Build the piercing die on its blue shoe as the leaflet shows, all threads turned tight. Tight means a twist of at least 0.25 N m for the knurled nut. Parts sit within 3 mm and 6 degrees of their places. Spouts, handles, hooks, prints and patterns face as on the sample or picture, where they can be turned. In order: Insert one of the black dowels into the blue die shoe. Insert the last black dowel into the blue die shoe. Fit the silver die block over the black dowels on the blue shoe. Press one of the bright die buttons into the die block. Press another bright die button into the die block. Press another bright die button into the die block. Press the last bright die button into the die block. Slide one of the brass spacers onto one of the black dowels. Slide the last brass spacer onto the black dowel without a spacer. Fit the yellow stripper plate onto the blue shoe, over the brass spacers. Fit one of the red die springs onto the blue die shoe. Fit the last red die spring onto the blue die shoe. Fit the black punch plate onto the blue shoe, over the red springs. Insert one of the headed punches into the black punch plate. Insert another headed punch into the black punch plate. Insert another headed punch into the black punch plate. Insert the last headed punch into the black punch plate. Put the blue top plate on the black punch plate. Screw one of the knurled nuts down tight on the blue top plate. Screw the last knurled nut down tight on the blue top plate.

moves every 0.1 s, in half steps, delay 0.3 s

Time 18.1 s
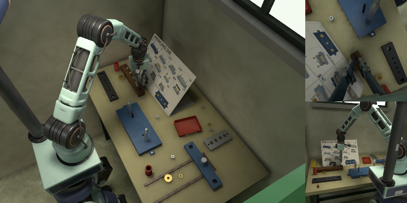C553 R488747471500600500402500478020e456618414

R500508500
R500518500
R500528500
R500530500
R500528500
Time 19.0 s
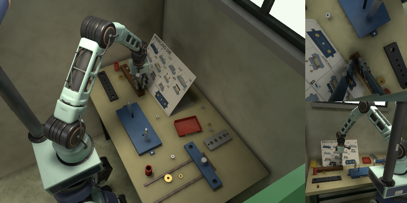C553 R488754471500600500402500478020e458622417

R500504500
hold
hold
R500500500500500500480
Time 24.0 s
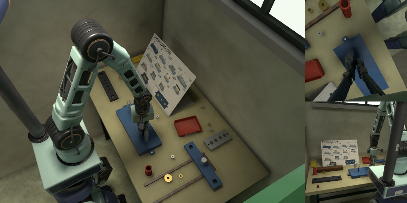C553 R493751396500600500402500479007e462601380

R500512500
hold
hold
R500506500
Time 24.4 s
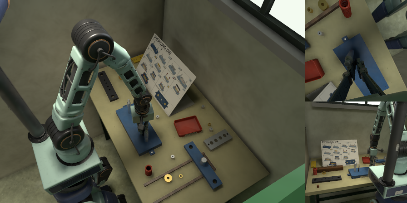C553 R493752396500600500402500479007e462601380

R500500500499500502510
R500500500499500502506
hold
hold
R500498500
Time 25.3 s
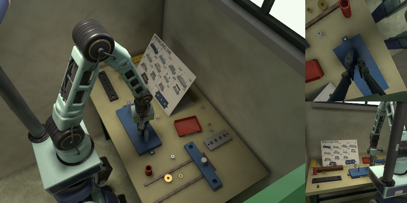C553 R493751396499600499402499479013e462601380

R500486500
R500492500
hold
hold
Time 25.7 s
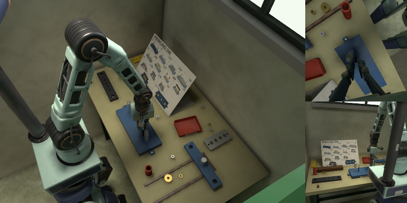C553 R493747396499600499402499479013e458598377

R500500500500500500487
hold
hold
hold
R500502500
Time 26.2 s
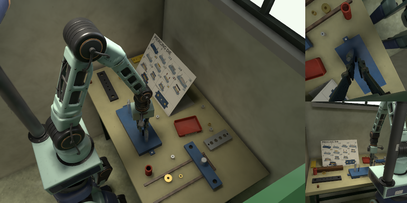C553 R493746396499600499402499479011e458598377

R500508500
R500516500
R498524499
R495530497
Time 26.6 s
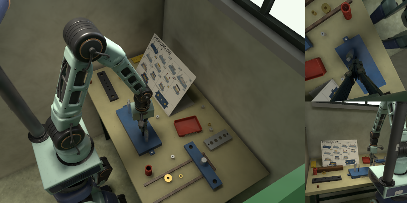C553 R493747396499600499402499479000e458599378

R495534497
R497538498
R497538498
R502502501500500500500
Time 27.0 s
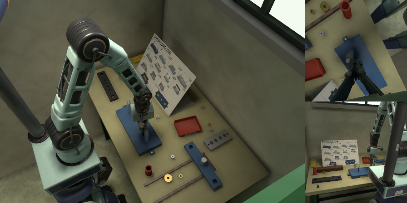C553 R493749396500600500402500479000e460600379

hold
R502502501
hold
hold
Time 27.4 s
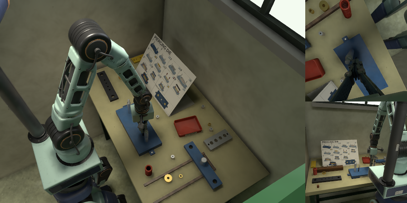C553 R493750396500600500402500479000e460600379

R502490501
R506478502500502500500
R525470513500510500500
R547472523500518500540
R573480532499526502540
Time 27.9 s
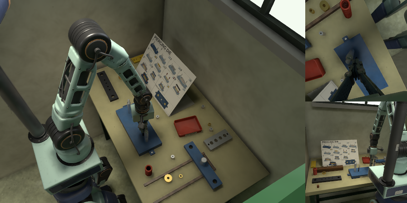C553 R493748397500600500402500479000e459599378

R588490535499532502540
R598498535500536500540
R595504528501536498540
R595506521501536498540
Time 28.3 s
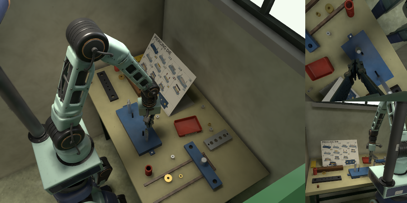C553 R506743402499600500400499495012e463601381

R597508515501536498527
R596510509501536498500
R596508502501536498500
R596508496501536498500
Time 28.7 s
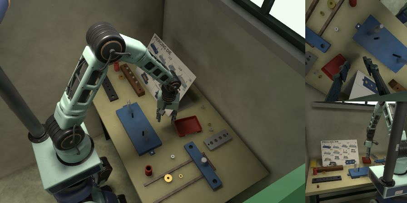C553 R527744408499600500402499522068e474610387

R595510491501536498500e547550516
R595510484501538498500
R594510478501536498500
R593510468498536499500
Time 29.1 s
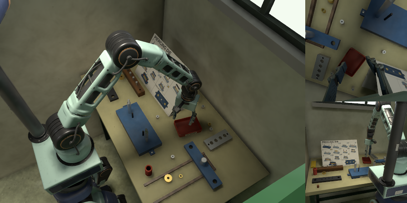C553 R548746409499600500412499548073e485621390

R593512462498536499500
R593516458501536498500
R588520455501534498500
R572522460501528498500
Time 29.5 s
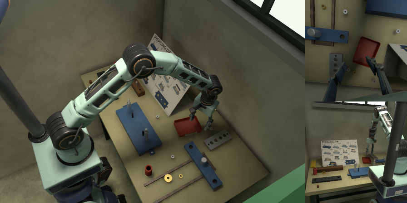C553 R569748403498600499429499571073e497635390

R554524469500520497500
R536524477501514496500
R521524488
R508518496501502498500
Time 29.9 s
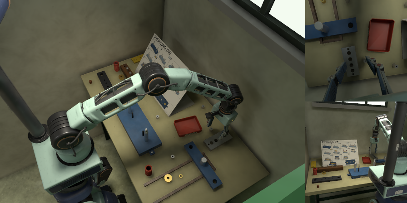C553 R586752394498600500448499585073e507651384

R503512500
R502506501
R500504500
hold
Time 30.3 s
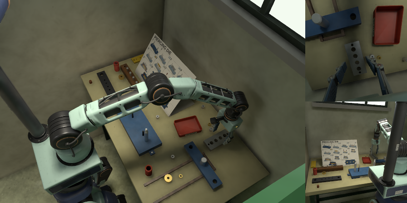C553 R590757392499600501452499588073e509655383

hold
hold
R499514502
R499528502
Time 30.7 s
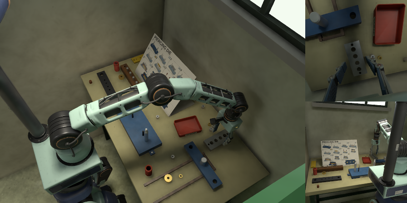C553 R590758392499600501452499588073e509656383

R499534502
R500530500498500499500
R498524499
R500518500
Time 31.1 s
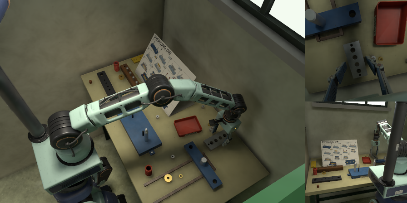C553 R590763392499600501452499588073e510658383

R500510500
R500504500
hold
R500500500500500500460
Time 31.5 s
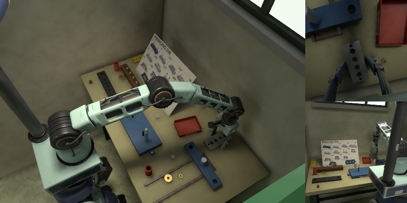C553 R590767392500600500452500588073e510661383

R500500500500500500460
R500500500500500500460
R500500500500500500460
R500500500500500500490
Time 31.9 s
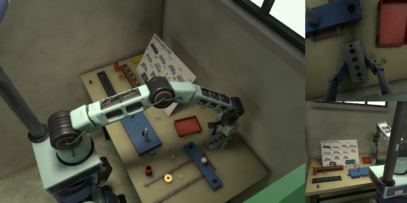C553 R590767392500600500452500588063e510661383

R500500500500500500490
R500500500500500500490
hold
hold
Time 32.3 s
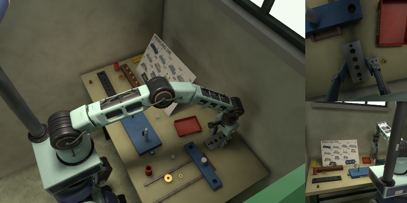C553 R590767392500600500452500588060e510661383

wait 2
R497488500
R494474501500498500500
R479452505500492500500
R463434508500484500500
R439422513500474500500
R424424515500466500500
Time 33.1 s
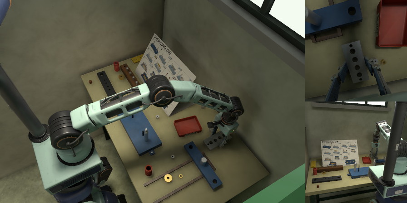C553 R588764392499600500450500586060e508655384

R415434516500464500500e442404513
R411440515499464502500
R414444515499464502500
R415446516499464502500
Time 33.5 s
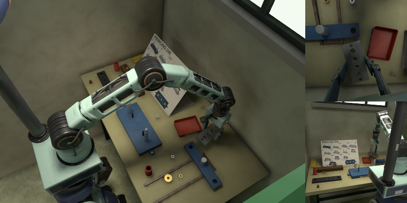C553 R572750395500600500431500572060e497634386

R416450514500464503500
R414450518502464501500
R416450514500464500500
R415448516499464502500
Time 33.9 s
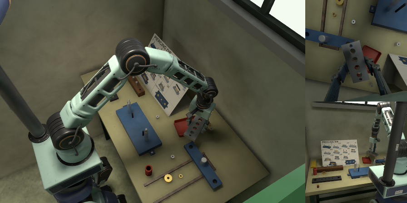C553 R553741399500600500413500550060e484617385

R418450516499466502500
R415450516502464501500
R414450515502464501500
R416450514499466502500
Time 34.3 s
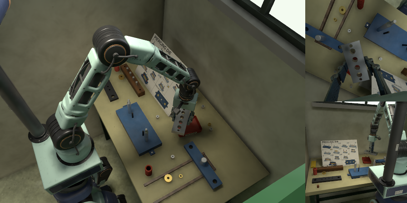C553 R534731402500600500403500525060e470605381

R415452516499464502500
R415454516500464500500
R414462515500464500500
R415474516500464503500
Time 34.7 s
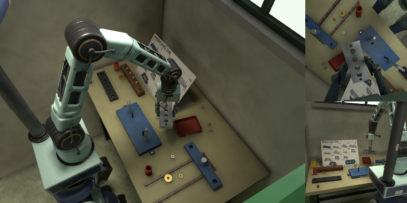C553 R516722405500600500400500497060e454596375

R417500517500466503500
R421524515500468500500
R436554511500472500500
R454574509500480503500
